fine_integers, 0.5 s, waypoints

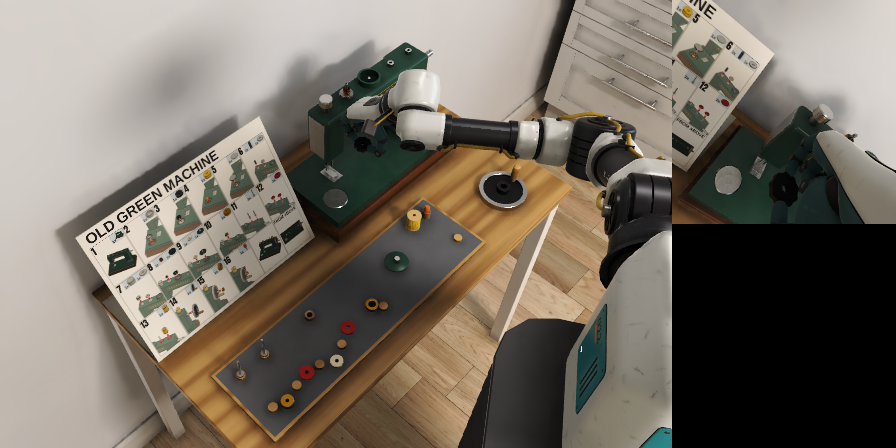R 439 -551 221, 0 1 -100, 86 -50 0, 17, tips 16 25 107, 17 68 108, 7 45 63, -10 43 56, -22 41 51. Base. Camera 261 391 1222, 15 -59 -80, -97 -24 0
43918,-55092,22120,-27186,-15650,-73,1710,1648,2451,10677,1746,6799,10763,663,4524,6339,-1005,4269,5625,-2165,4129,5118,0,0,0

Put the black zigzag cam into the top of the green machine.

44155,-67084,28986,-27317,-15554,-46,176,1643,2742,10553,1811,6344,10628,664,4532,6341,-1017,4296,5606,-2095,4043,5185,-4,-2,-4
